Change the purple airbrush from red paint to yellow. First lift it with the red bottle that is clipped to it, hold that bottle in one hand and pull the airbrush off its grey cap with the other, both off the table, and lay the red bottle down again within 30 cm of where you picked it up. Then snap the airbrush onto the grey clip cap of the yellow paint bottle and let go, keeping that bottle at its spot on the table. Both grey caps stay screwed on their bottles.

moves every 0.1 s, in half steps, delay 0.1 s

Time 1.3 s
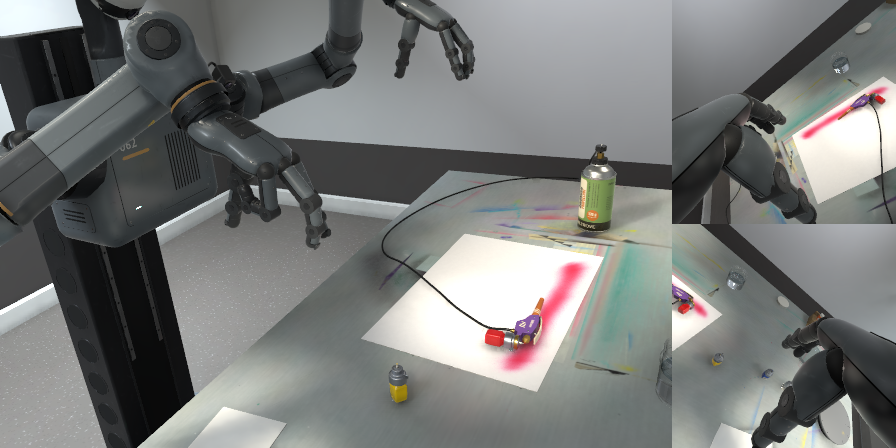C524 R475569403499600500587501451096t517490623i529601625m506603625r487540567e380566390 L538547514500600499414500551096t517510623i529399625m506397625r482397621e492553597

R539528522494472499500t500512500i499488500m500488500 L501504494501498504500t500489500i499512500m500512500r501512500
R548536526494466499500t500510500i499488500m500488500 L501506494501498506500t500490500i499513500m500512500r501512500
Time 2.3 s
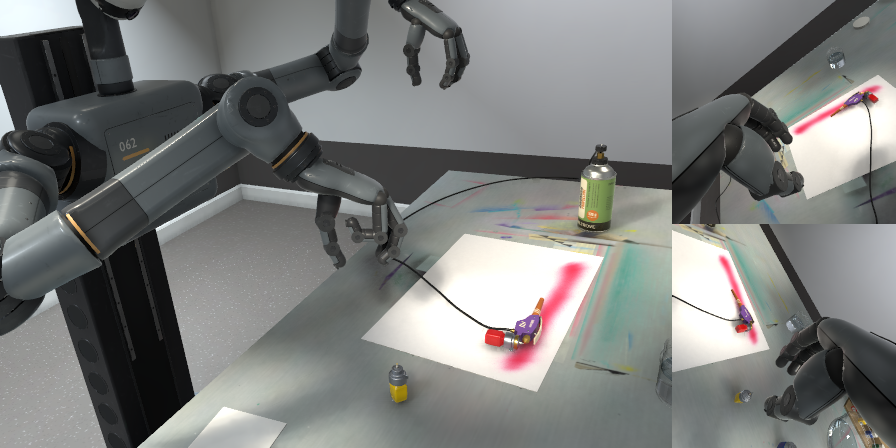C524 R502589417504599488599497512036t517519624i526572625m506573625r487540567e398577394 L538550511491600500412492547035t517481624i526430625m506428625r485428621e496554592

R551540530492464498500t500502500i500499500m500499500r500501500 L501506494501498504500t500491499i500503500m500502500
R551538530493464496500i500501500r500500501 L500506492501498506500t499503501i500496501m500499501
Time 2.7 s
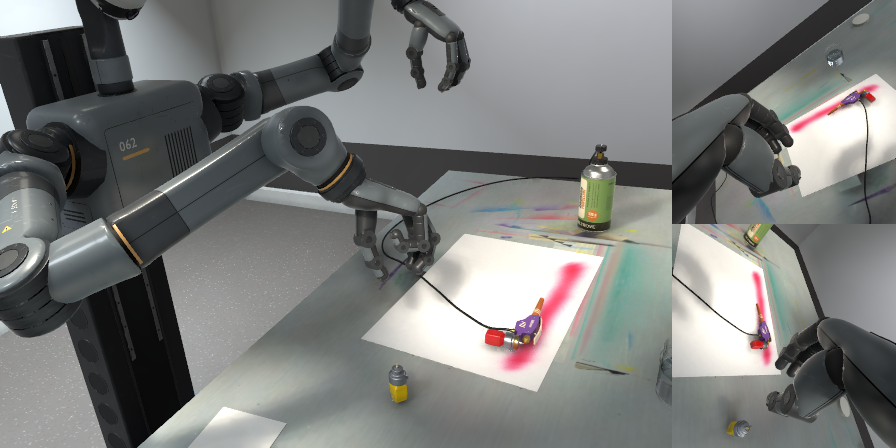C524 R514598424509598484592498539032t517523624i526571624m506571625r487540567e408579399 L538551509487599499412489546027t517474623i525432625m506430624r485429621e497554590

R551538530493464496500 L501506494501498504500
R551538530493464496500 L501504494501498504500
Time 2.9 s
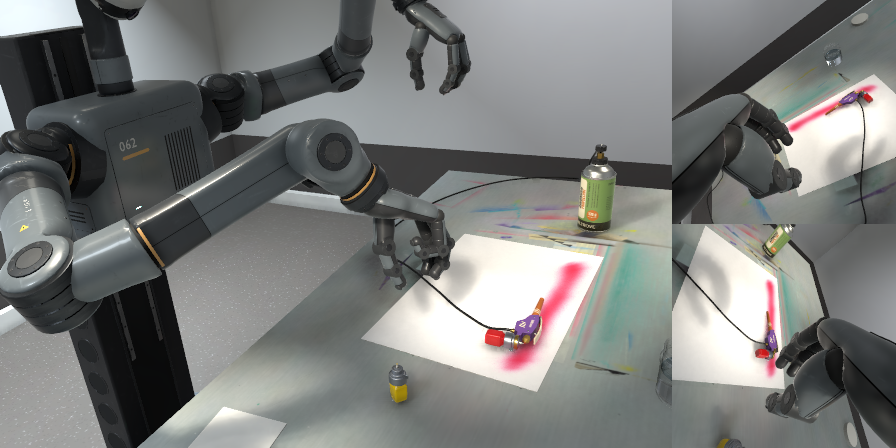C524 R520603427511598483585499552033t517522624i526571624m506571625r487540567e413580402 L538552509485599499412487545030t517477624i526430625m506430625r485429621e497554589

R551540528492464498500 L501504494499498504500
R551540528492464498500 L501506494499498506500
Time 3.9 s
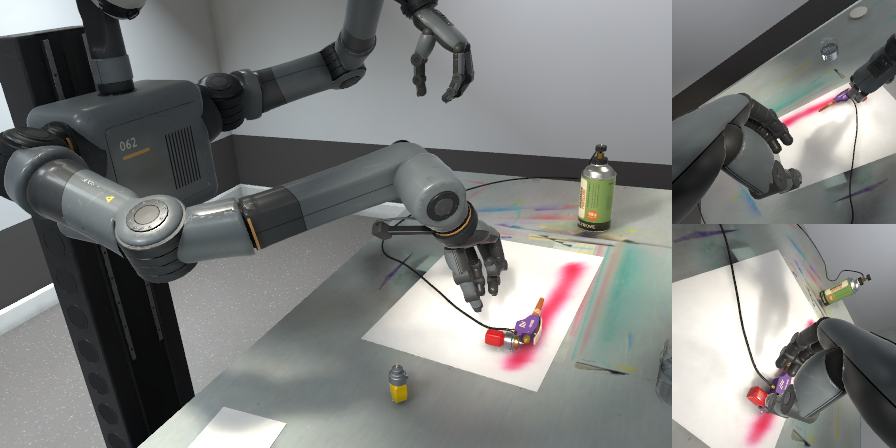C524 R542620440523596482546505588033t517522624i526571624m506571625r487540567e435577422 L539554506478598499412481543031t517477624i526430625m506430625r485429621e498552588

hold
R500502500
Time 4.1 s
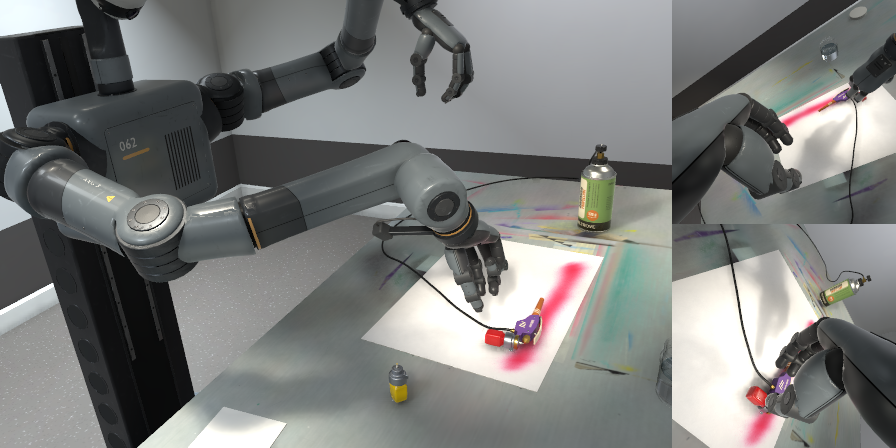C524 R542620440523596482547505588033t517522624i526571624m506571625r487540567e435577422 L538554506478598499412481543031t517477624i526430625m506430625r485429621e498552588

R502512498
R503524496
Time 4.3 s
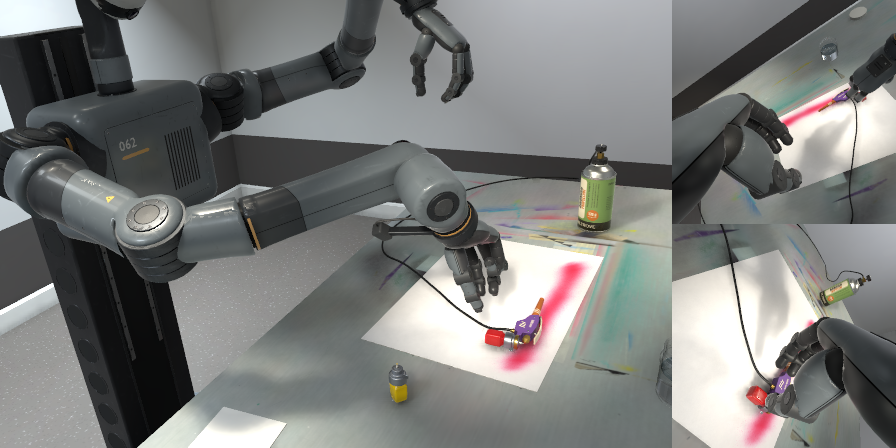C524 R542621440523596482547505588033t517522624i526571624m506571625r487540567e435578422 L538554506478598499412481543031t517477624i526430625m506430625r485429621e498552588

R504536493
R506542491
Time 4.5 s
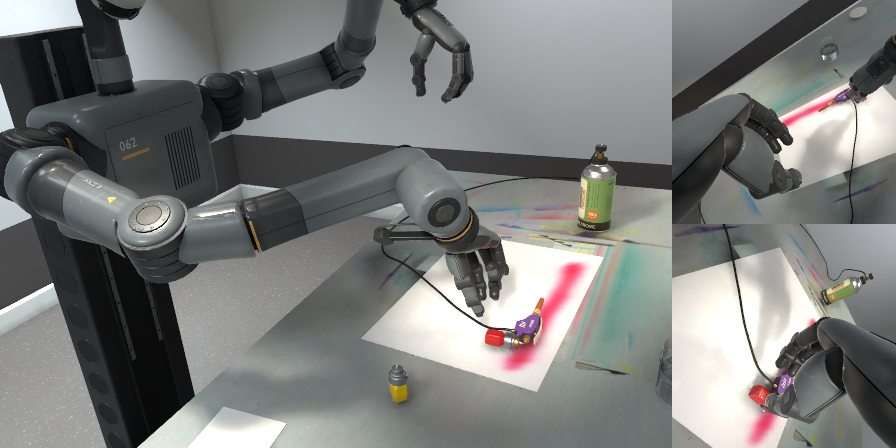C524 R543624439523596482547505588033t517522624i526571624m506571625r487540567e435579423 L538554506478598499412481543031t517477624i526430625m506430625r485429621e498552588

R508538491
R507530495
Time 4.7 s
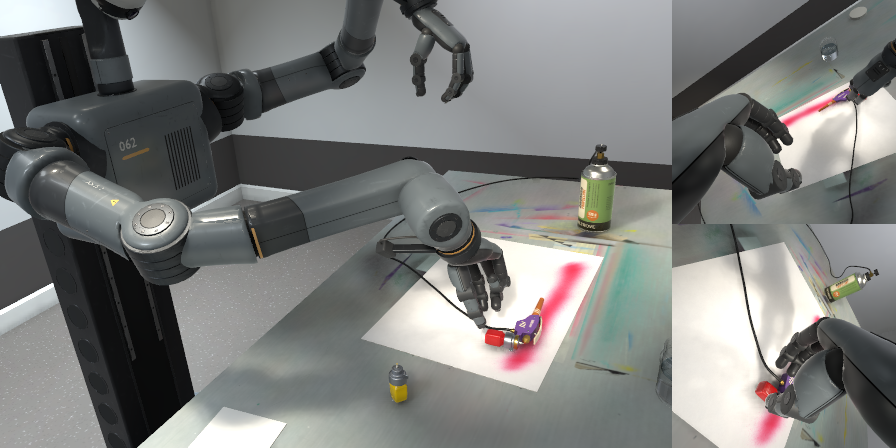C524 R543629438522596482547505588033t517522624i526571624m506571625r487540567e436580425 L538554506478598499412481543031t517477624i526430625m506430625r485429621e498552588

R505526495
R505522495
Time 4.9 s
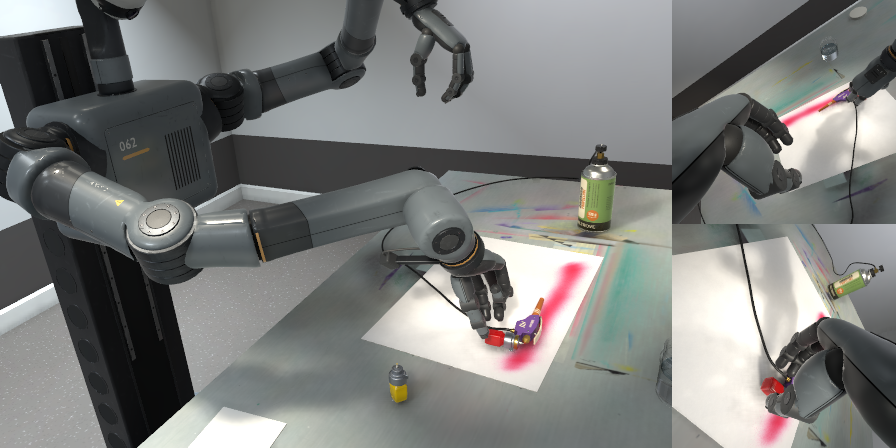C524 R544632437523596482547505588033t517522624i526571624m506571625r487540567e437581426 L538554506478598499412481543031t517477624i526430625m506430625r485429621e498552588

R505518497
R502512498
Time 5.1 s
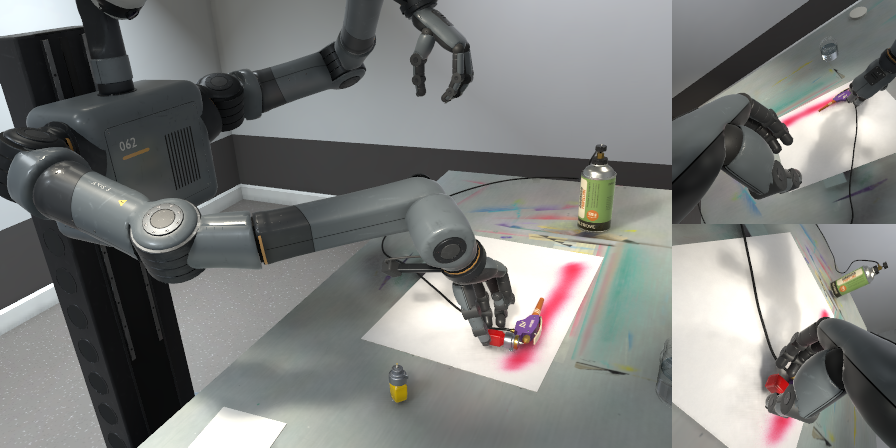C524 R545634437523596482547505588033t517522624i526571624m506571625r487540567e438581428 L538554506478598499412481543031t517477624i526430625m506430625r485429621e498552588

hold
R500500500
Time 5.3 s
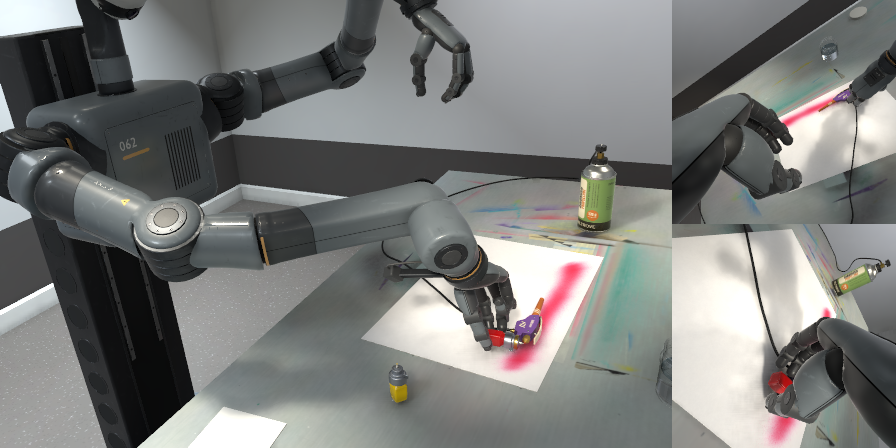C524 R545636437523596482547505588033t517522624i526571624m506571625r487540567e438581428 L538554506478598499412481543031t517477624i526430625m506430625r485429621e498552588

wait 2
Rt500504500i500498500m500497500
R500500500t500507500i500496500m500495500
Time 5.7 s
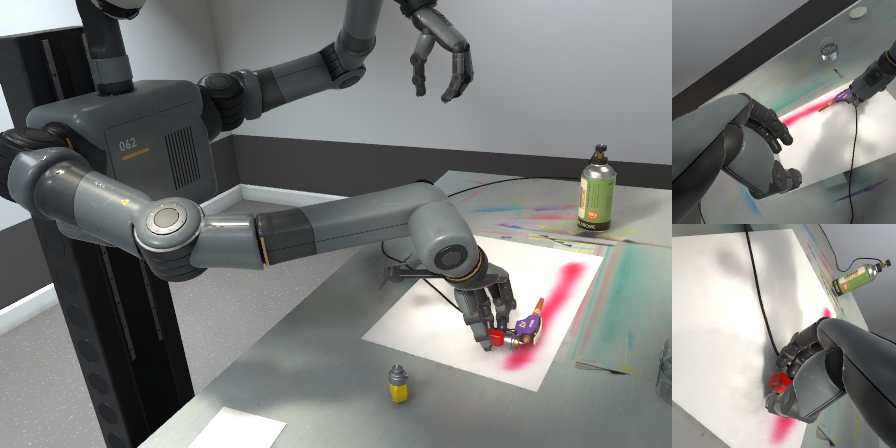C524 R545636437523596482547505588033t517522624i526571624m506571625r487540567e438581428 L538554506478598499412481543031t517477624i526430625m506430625r485429621e498552588

Ri500496500m500495500
Rt500505500i500496500m500495500
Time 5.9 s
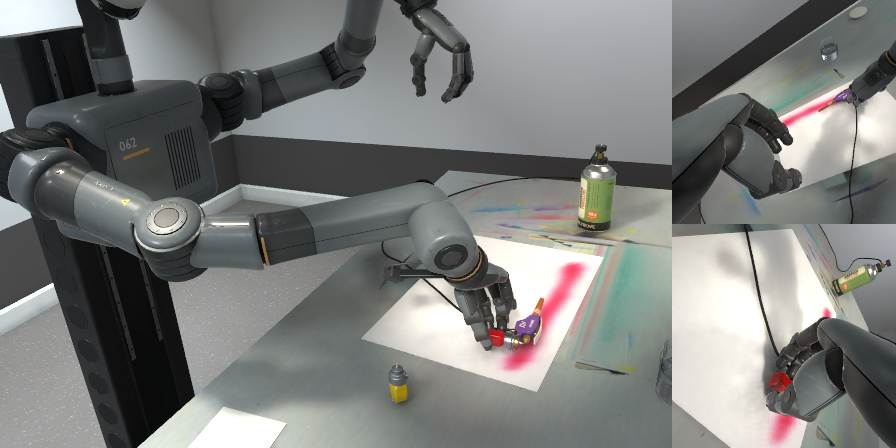C524 R545636437523596482547505588025t517527624i525569624m506568625r487540567e438581428 L538554506478598499412481543031t517477624i526430625m506430625r485429621e498552588

Rt500505500i500496500m500495500
Rt500500499i500496500m500500499
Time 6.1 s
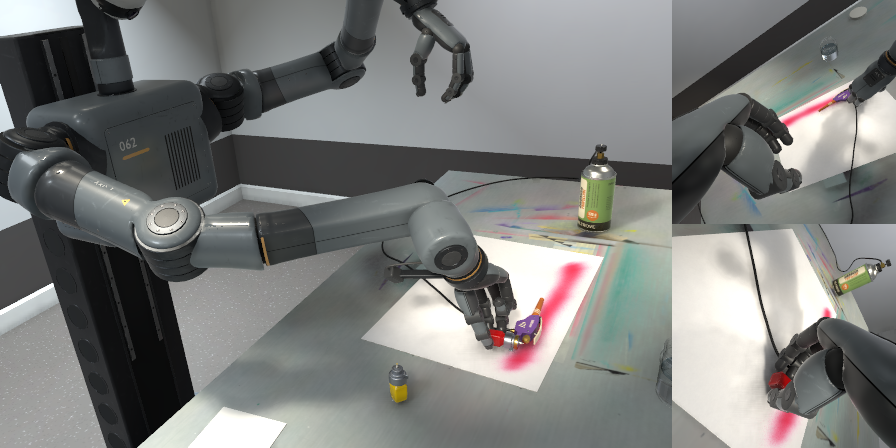C524 R545636437523596482547505588022t517528624i525567625m506566625r487540567e438581428 L538554506478598499412481543031t517477624i526430625m506430625r485429621e498552588

Rt500507498i500498499m500496498
Rt502520493i499493497m500491496r500500498
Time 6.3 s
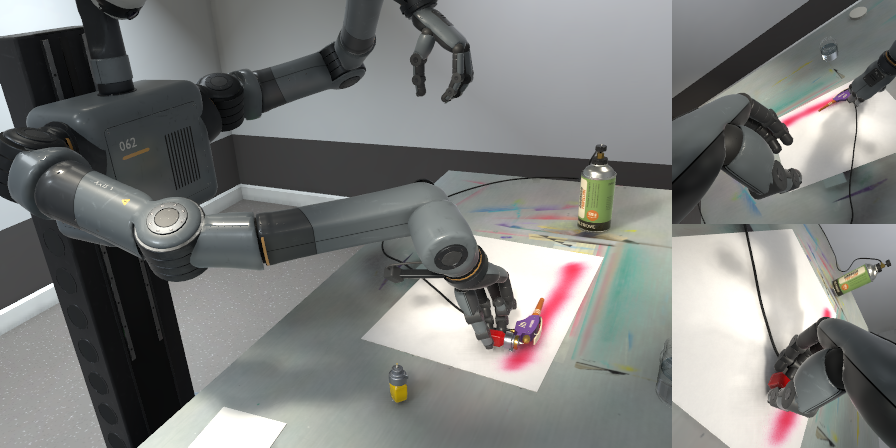C524 R545636437523596482547505588021t517528624i525565625m506566625r487540567e438581428 L538554506478598499412481543031t517477624i526430625m506430625r485429621e498552588

Rt503531488i499487496m500485494r500500497
Rt504533486i499485495m500484493r500500497
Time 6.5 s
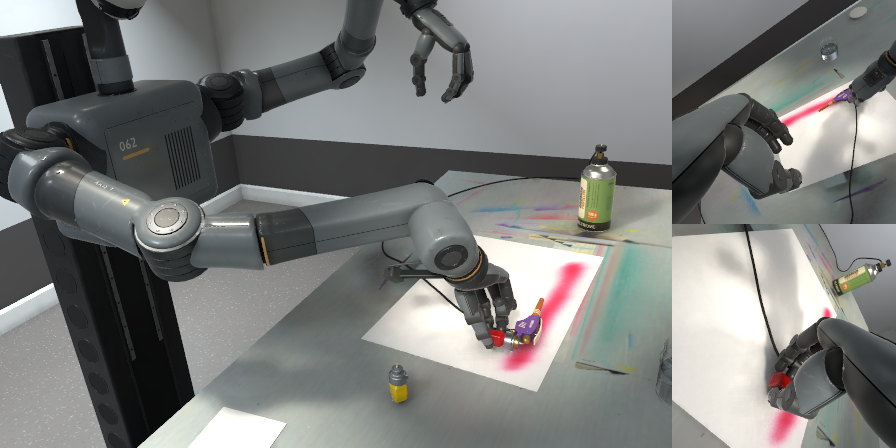C524 R545636437523596482547505588019t517530623i525565624m506565624r487540566e438581428 L538554506478598499412481543031t517477624i526430625m506430625r485429621e498552588

R500498500r500500497
R500488500i499485495m500484493r500500497 L501506494501498504500
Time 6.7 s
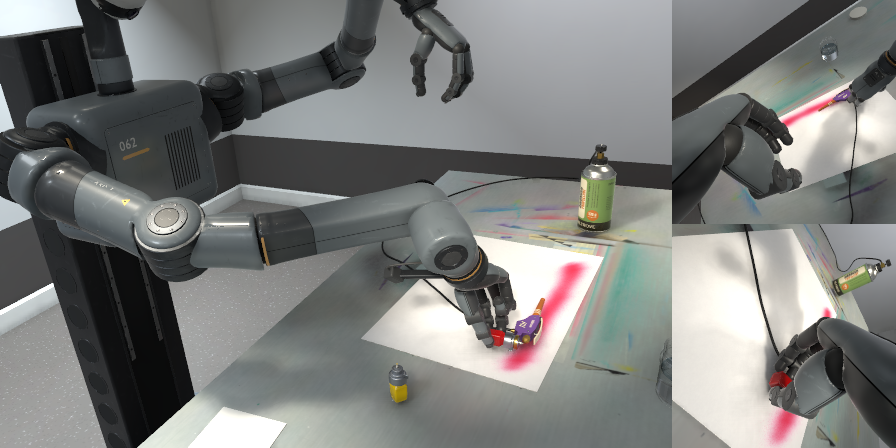C524 R545636437523596482547505588018t517531623i525565624m506565624r487540564e438581428 L538554506478598499412481543031t517477624i526430625m506430625r485429621e498552588

R500474502r500500497 L503514486500496508500
R495456503498498498500r500500497 L507526473501494515500
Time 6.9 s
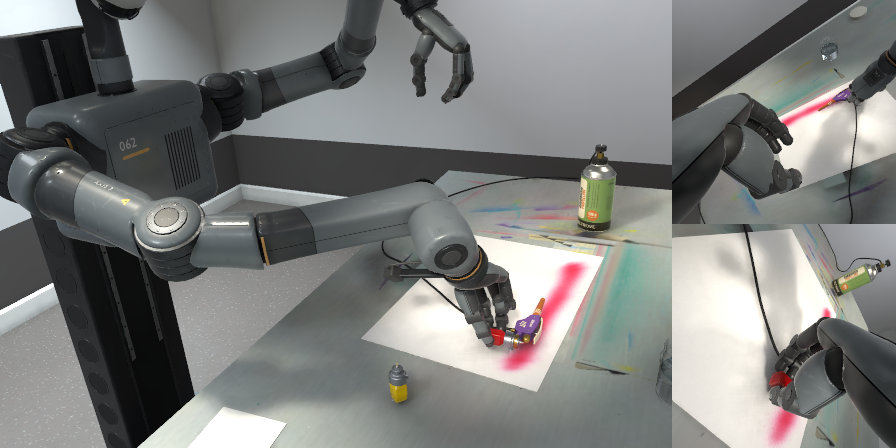C524 R545634437523596482547505588017t517531623i525565624m506565624r487540562e438580427 L539555505476597499412479542031t517477624i526430625m506430625r485429621e498553586

R489446506497498493500 L512538460502490521500
R477454514494498487500r500501497e460508445 L514548450501488527500
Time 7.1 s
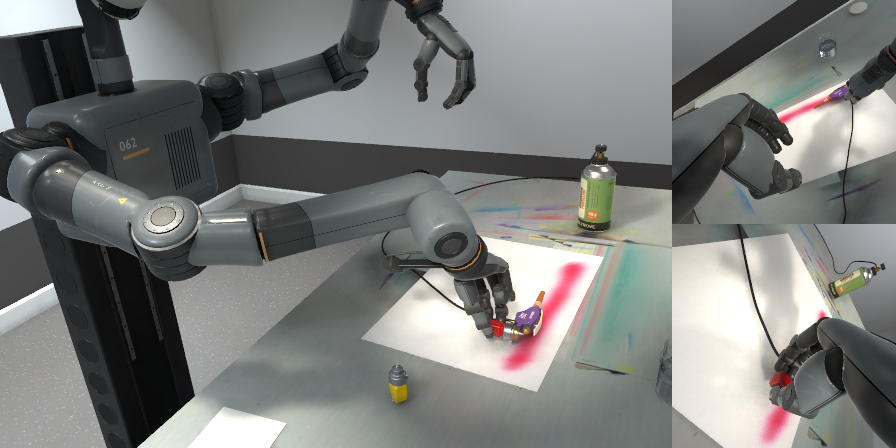C524 R545628437524595482546505589017t516531623i525565624m506565624r487540560e435580423 L540559501470595499412473540031t517477624i526430625m506430625r485429621e501554581

R464466526492496480500 L515554446501488529500
R455476534491496474500 L515556444501488529500
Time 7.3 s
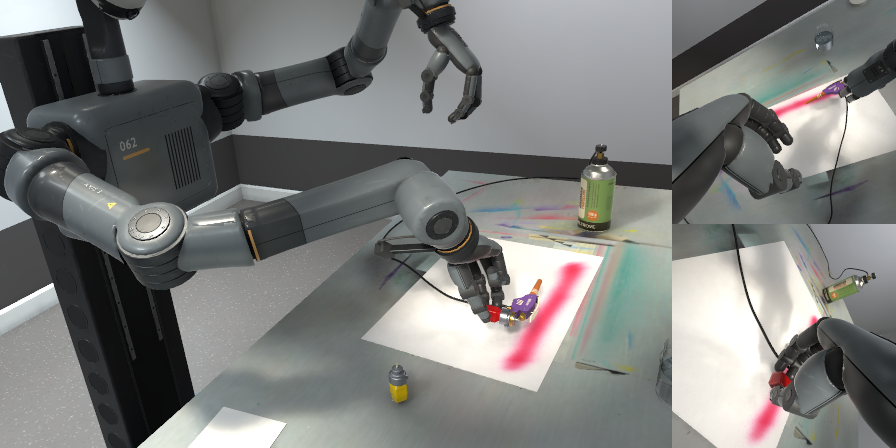C524 R542624439530593479546505589017t516531623i525565624m506565624r487541558e429582416 L541565495459591497414463535031t517477624i526430625m506430625r485429621e503557575

R450482537492494470500r500501499 L515554444501488529500
R448484539492494470500 L515554446501488529500
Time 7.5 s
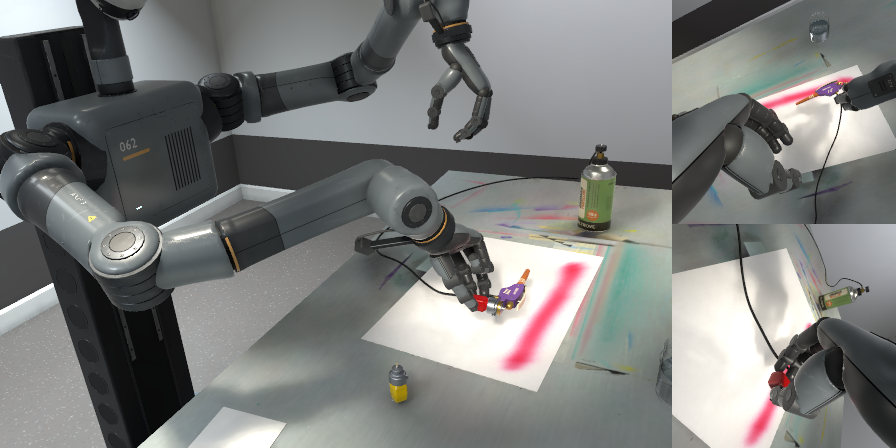C524 R537621443541588476545503589017t516531623i525565624m506565624r487541557e422586411 L542571489449586496418453531031t517477624i526430625m506430625r485429621e504559567

R447484541490494469500 L515556446502488529500
R449486541490494469500 L515556446502488529500
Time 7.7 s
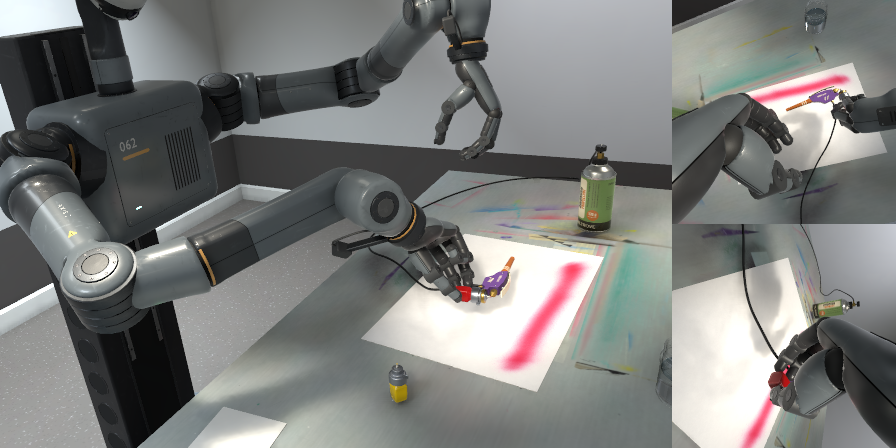C524 R532619447551582474543502590017t516531623i525565624m506565624r487542557e414590407 L544577483439579494423443527031t517477624i526430625m506430625r485429621e505560560

R452486539489494471500 L513556445501486529500
R450484539489492471500 L510556449501488527500
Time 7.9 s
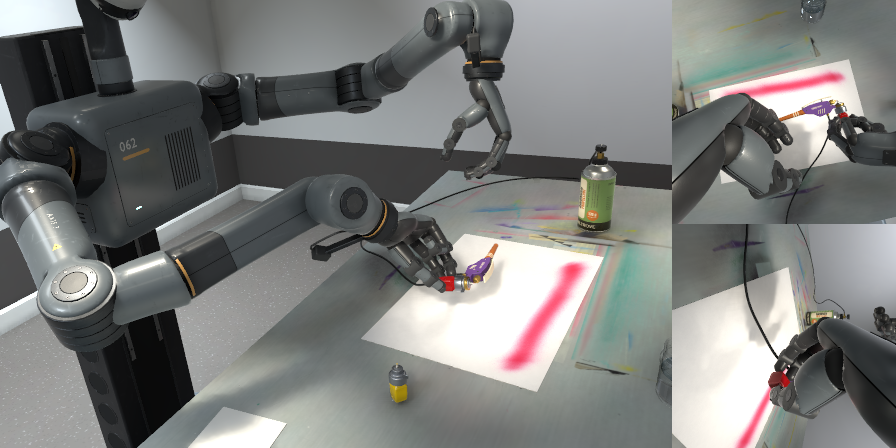C524 R526617451561574472541501591017t516531623i525565624m506565624r487542557e408594405 L545583477431572492429434523031t517477624i526430625m506430625r485429621e505562551

R452484535489494471500 L503554454500490522500
R459488531491496474500 L485550462499492516500
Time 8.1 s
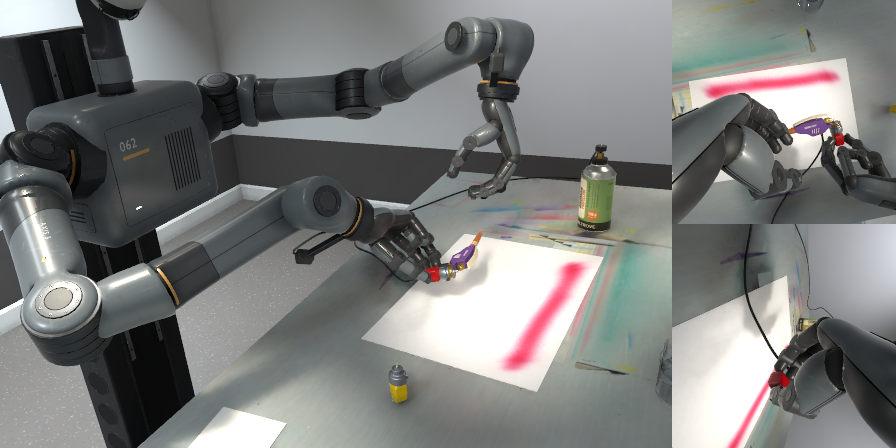C524 R521615455570566471539500592017t516531623i525565624m506565624r487542557e403598405 L546589471424564489435427520031t517477624i526430625m506430625r485429621e504563544

R469490524494496480500 L470544476500494510500
R480494517496496487500t506531487i499484495r500501500 L470532488
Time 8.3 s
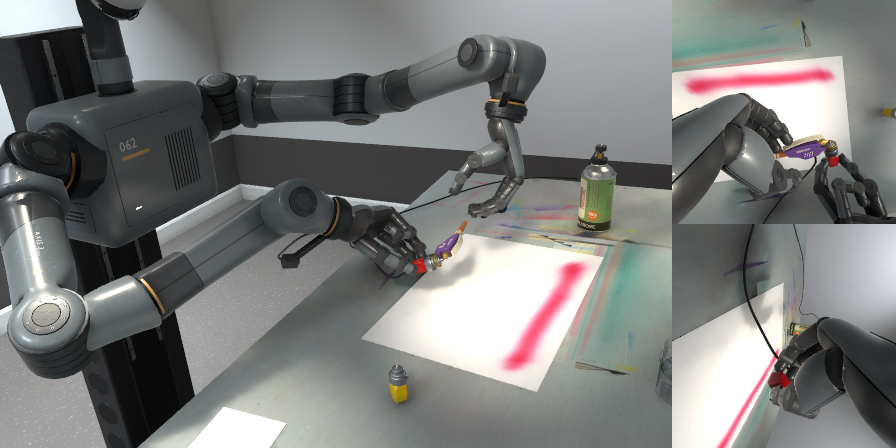C524 R517613458576558470538499593017t516531623i525565624m506565624r487542557e399602406 L543594467421560487439423519031t517477624i526430625m506430625r485429621e504566543

R492498509497498493500 L478520496
R498500502 L488510498
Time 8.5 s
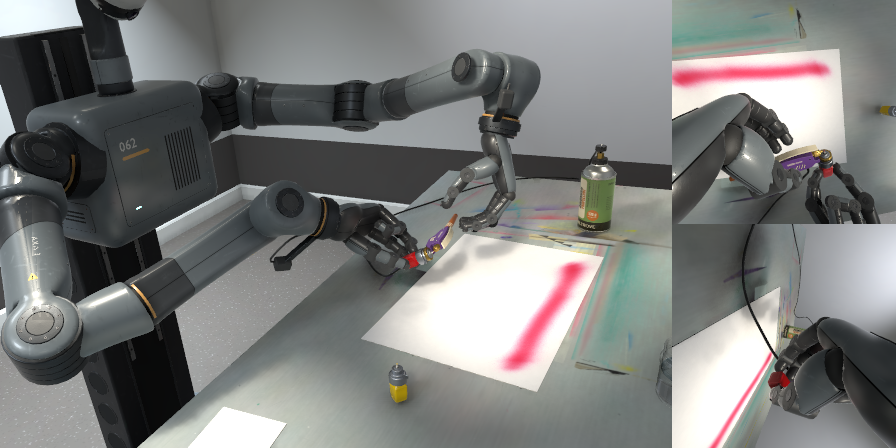C524 R516612460578555470537499593018t516531623i525565624m506565624r486543557e397603406 L540597466420559486440422518031t517477624i526430625m506430625r485429621e504568545

hold
hold
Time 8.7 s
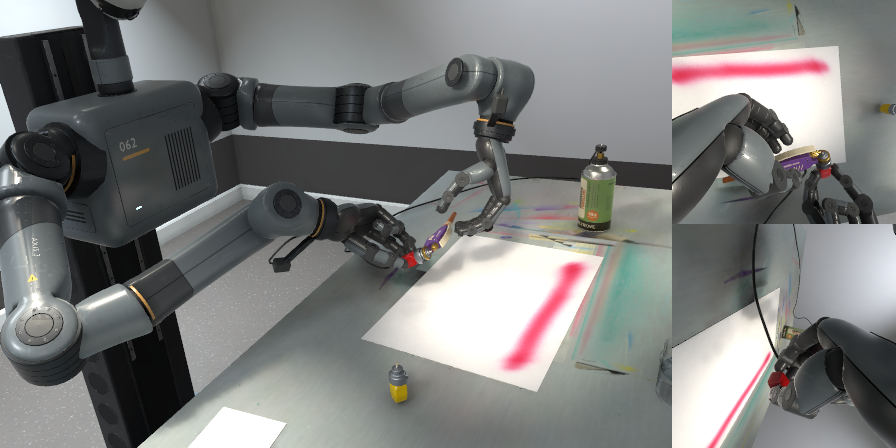C524 R516612460578554470536499593017t517531623i525565624m506565624r486543557e397603406 L539598466420559486439422518031t517477624i526430625m506430625r485429621e504569546

hold
hold
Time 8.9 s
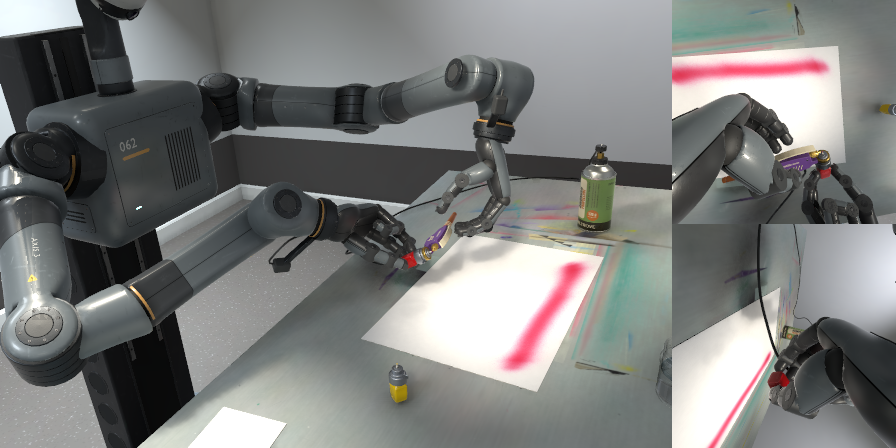C524 R516613460578554470536499593017t517531623i525565624m506565624r486543557e397603406 L539598466420559486439422518031t517477624i526430625m506430625r485429621e504569546

hold
hold
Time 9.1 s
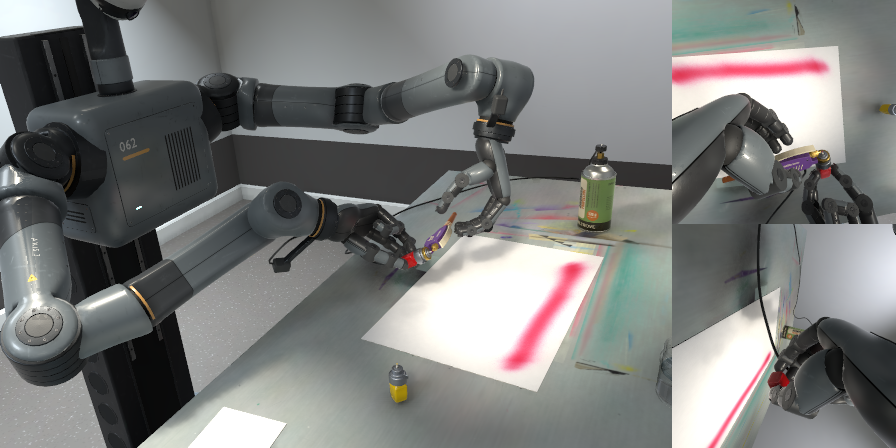C524 R516613460578554470536499593017t517531623i525565624m506565624r486543557e397603406 L539598466420559486439422518031t517477624i526430625m506430625r485429621e504569546

R498500500497498493500
R494502499495496485500
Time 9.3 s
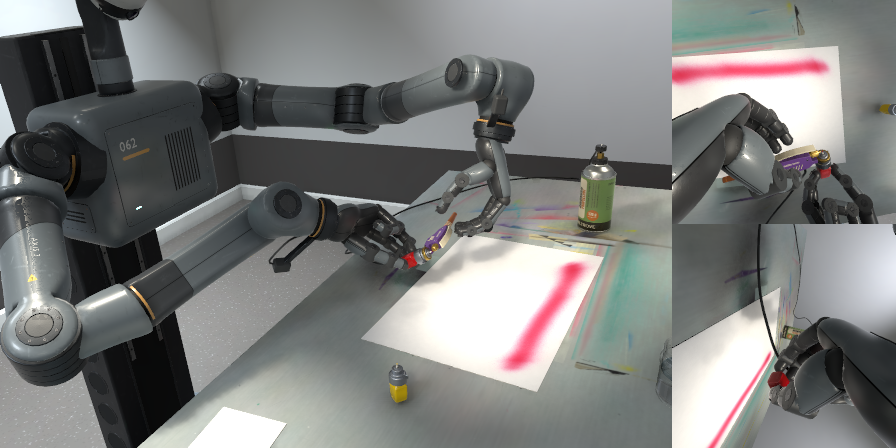C524 R516612460579554470536499593017t517531623i525565624m506565624r486543557e397603406 L539598466420559486439422518031t517477624i526430625m506430625r485429621e504569545

R490506498492494478500 L498500502
R490506498492494476500 L492504500
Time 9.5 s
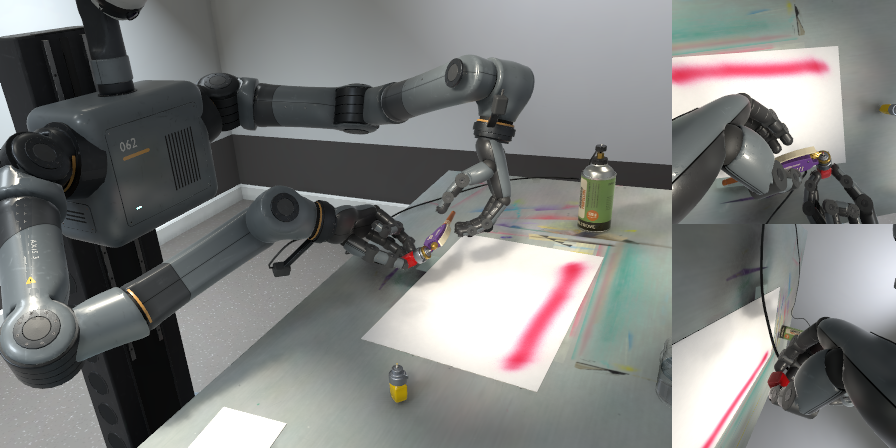C524 R515613460583547470534499594017t517531623i525565624m506565624r486543557e393606407 L539598466420559486439422518031t517477624i526430625m506430625r485429621e504569546

R494504499493496482500 L480514498
R498502500 L471522494
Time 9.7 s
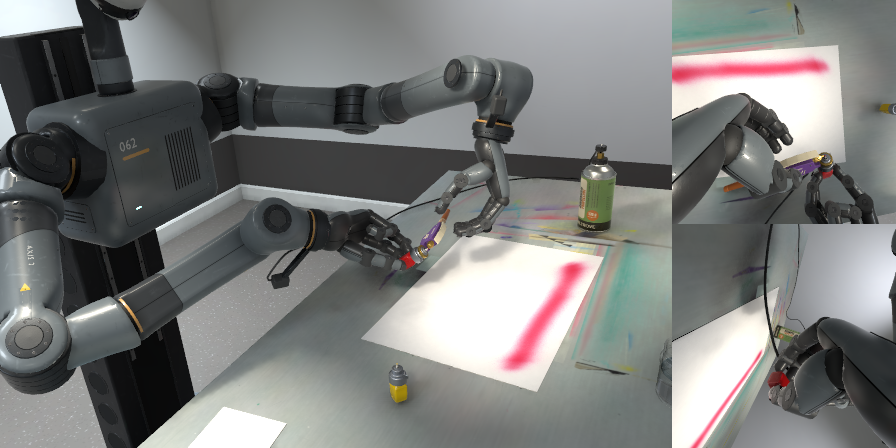C524 R514613459587539471532499595017t517531623i525565624m506565624r486543557e390609408 L538599466420559486439422518031t517477624i526430625m506430625r485429621e504571547

R500502500498500498500 L469524494e500514520
L470522496
